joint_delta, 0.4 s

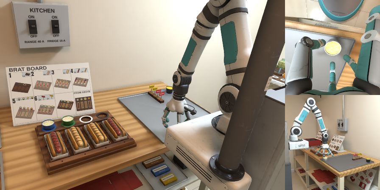R joints 8 22 139 0 19 -53, 392 -49 78, 0 0 -100, 71 71 0, 69, tips 0 -43 147, 113 -36 129, 25 34 147, -25 35 146, -109 -35 133. Torso joints 762. Base. Camera -286 631 688, 74 -51 -44, -53 -84 9

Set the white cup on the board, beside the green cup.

R500517499505483498501i499500501m500500499r500500500l496499496 B500500500
